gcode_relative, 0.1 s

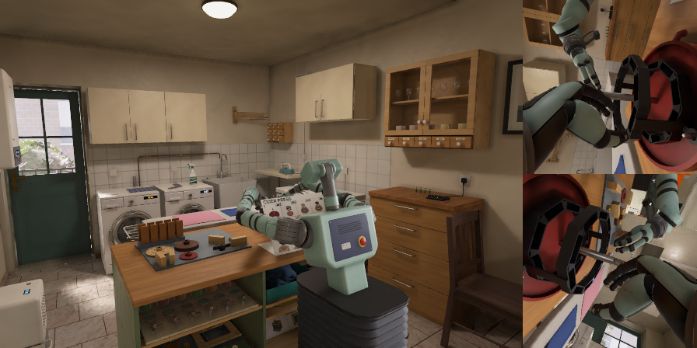R 753 -193 1045, 81 15 -57, -17 99 1, 34, tips 13 16 105, 18 62 106, 3 63 106. L 725 -32 1016, 56 -26 -78, 3 96 -29, 34, tips 12 -16 104, 18 -62 105, 3 -63 105. Base. Camera -924 992 1474, 85 -52 -12, -52 -85 -1

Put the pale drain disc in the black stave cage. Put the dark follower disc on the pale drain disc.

T2 G91 G1 X0.1 Y0.2 Z0.5
